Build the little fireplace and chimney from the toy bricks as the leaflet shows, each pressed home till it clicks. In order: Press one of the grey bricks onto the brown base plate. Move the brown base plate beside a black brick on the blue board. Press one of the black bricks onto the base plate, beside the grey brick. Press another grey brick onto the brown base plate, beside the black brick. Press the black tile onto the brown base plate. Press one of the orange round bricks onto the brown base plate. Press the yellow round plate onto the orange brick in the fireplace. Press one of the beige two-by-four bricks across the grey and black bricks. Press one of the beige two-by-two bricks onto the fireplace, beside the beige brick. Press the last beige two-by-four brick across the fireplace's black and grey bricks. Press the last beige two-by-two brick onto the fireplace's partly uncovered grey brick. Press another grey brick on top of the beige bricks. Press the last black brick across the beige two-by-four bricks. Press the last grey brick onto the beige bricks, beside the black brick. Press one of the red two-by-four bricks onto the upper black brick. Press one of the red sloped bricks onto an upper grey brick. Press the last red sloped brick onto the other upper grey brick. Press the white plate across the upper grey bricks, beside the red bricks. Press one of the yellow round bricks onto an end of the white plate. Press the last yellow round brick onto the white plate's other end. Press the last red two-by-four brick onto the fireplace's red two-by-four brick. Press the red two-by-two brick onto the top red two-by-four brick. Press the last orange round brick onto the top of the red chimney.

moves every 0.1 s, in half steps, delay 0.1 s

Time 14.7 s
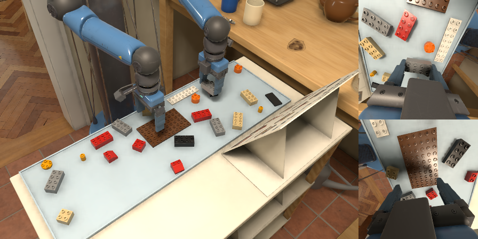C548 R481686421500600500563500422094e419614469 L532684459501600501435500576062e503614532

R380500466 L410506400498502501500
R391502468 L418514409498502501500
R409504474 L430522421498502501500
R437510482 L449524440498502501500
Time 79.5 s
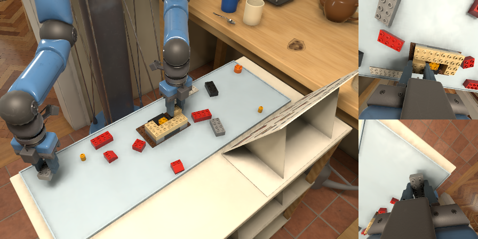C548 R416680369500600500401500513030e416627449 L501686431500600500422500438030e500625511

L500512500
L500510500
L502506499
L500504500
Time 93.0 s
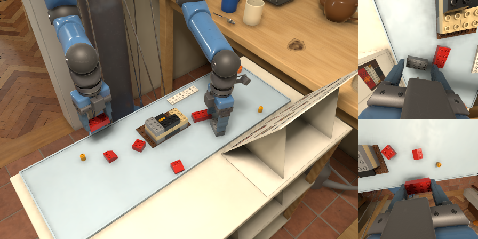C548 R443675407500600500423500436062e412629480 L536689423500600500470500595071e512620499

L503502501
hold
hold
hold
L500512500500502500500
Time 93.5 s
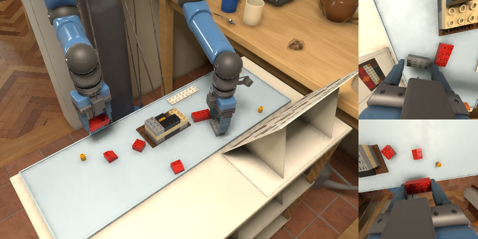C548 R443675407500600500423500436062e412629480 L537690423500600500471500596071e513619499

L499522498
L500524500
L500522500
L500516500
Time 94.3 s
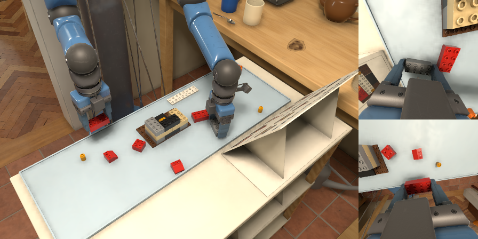C548 R443675407500600500423500436062e412629480 L537697423500600500472500596070e513619497

L500498500500500500490
L500500500500500500490
L500498500500500500490
L500490500
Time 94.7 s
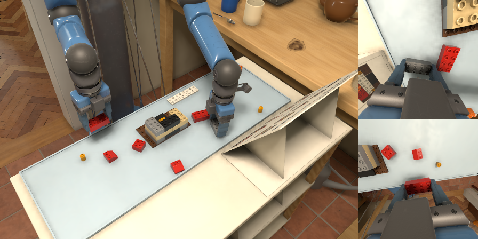C548 R443675407500600500423500436062e412629480 L537697423500600500472500596062e513618497

L500480500
L498462501
L491444501500498500500
L472434503500492500500
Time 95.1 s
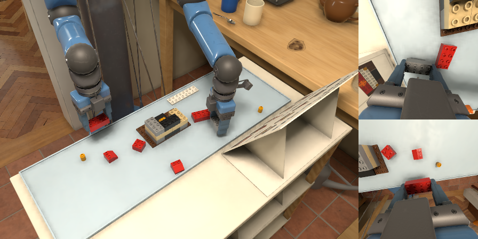C548 R443675407500600500423500436062e412629480 L537693423500600500472500596062e513619498

L450434507500484500500
L420448512500472500500
L396466515503466501500
L395484516503466501500
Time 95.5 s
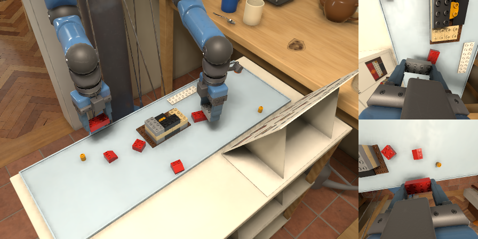C548 R443675407500600500423500436062e412629480 L529679424500600499463501593062e508622503

L407498513501468502500
L435508509499476503500
L462510507500486500500
L482508504500494500500
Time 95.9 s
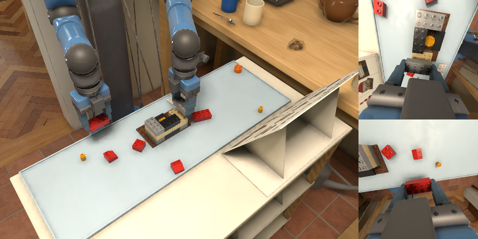C548 R443675407500600500423500436062e412629480 L506676427500600500440500580062e502624507

hold
hold
hold
hold
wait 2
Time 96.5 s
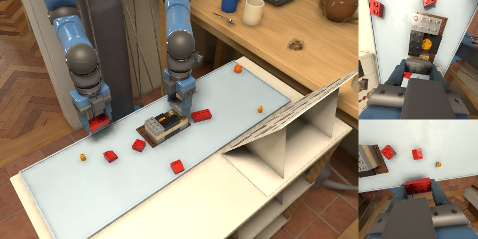C548 R443675407500600500423500436062e412629480 L504678428500600500438500579062e501624508

L500508500
L498516501
L498516501
L500514500
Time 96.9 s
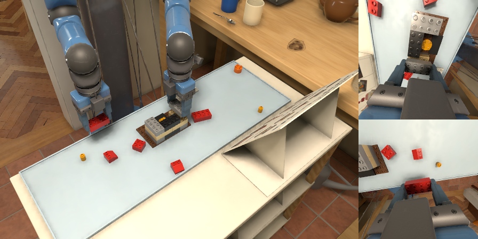C548 R443675407500600500423500436062e412629480 L504680428500600500438500579062e501624508

L499514498
L499514498
L499512498
L500508500
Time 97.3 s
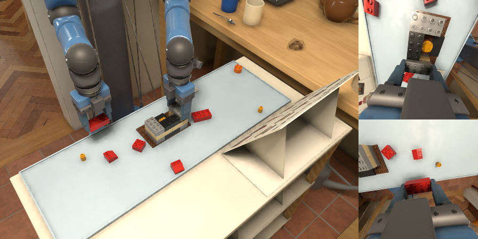C548 R443675407500600500423500436062e412629480 L504683428500600500438500579062e501624508

L498506501
L498506501
L500508500
L500512500
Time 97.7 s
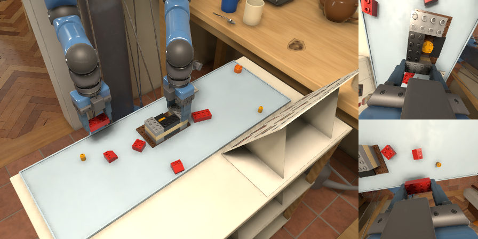C548 R443675407500600500423500436062e412629480 L503685428500600500438500578062e501624508

L500520500
L500528500
L501528502501500502500
L501524502
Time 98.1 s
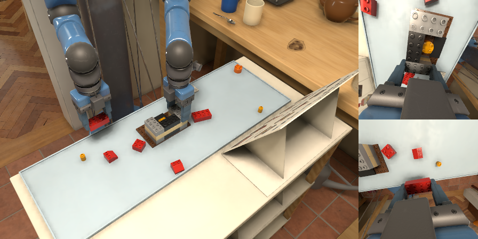C548 R443675408500600499423499436062e412629480 L503685428500600500438500578062e501624507

hold
hold
L501512502
L499502503500500500510
L499500503
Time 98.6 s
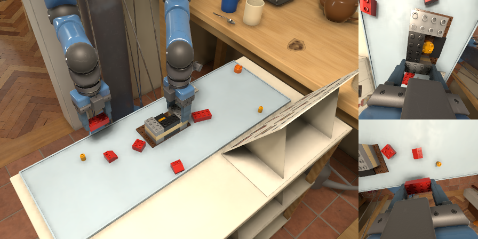C548 R443675408500600499423500436062e412629480 L503685428500600500438500578062e501624507

hold
hold
L498496501
L500490500
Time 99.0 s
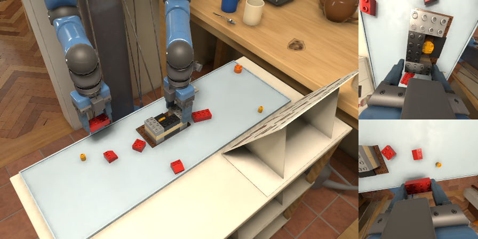C548 R443675407500600500423500436062e412629480 L503686428500600500438500578072e501624508

R502500499 L502484499
R513496502 L502476499
R528492507 L499470503
R553488510 L501476513
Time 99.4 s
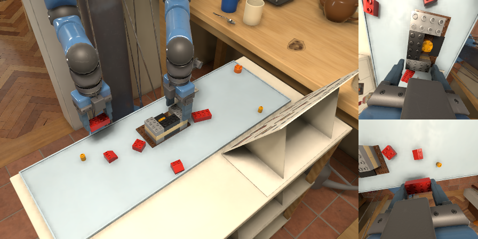C548 R444675407500600500423500436062e412629480 L504682428500600500438500578072e501624508

R578486516502502499500 L504488530
R601492523 L510496558
R619500525 L514500583
R626506526 L517504607
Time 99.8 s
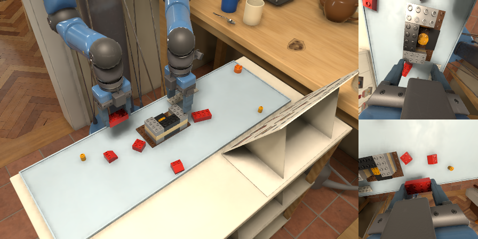C548 R461673410499600500423500437062e414630473 L505678435500600500438500578072e501626515

R623512525 L518508625
R608516523501502497500 L518518632
R588516521 L517528631
R561512514 L515534613
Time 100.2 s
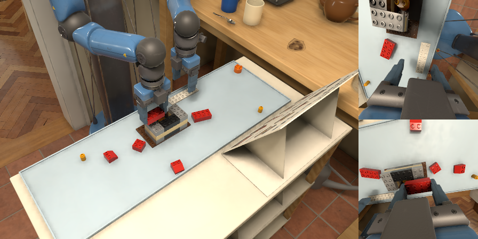C548 R487675415499600500422499437062e425629464 L509681461500600500438500578072e500630541

R536506506 L513534593
R517502501 L508526563
L504516537
L503508517
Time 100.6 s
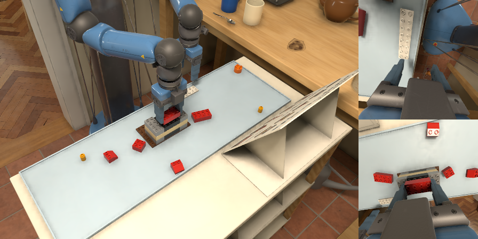C548 R497677417500600500422500437062e431628461 L512687482500600500438500578072e495627560

hold
hold
hold
hold
R500506500
